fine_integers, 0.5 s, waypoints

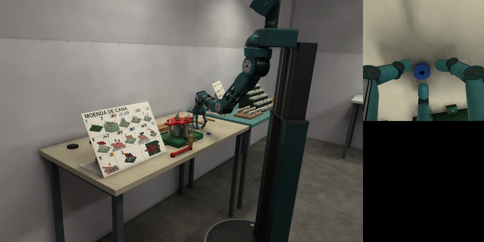R 283 -524 23, 0 1 -100, -9 100 1, 43, tips 0 -30 152, 26 15 152, -26 15 152. Base. Camera 508 1330 576, -5 -96 -27, -100 4 4
28339,-52432,2327,1397,-31351,-93,4327,0,-2999,15222,2600,1501,15244,-2581,1490,15202,0,0,0

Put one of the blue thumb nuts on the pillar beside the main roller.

28494,-52491,1633,1411,-31355,6,3632,0,-2499,15222,2100,1201,15244,-2181,1290,15202,2,0,1
